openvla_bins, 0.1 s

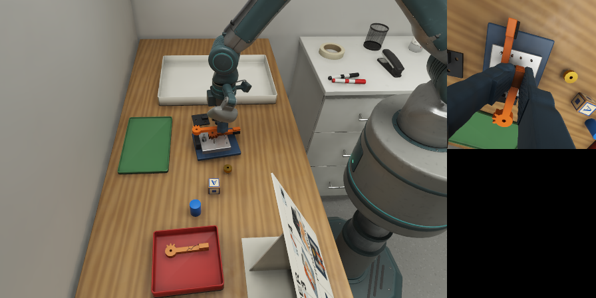R -4 -65 955, -3 68 73, 18 72 -66, 11. Base. Camera 736, 3 -69 -73

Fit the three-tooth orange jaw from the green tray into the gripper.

139 130 131 128 127 127 20 128 128 128
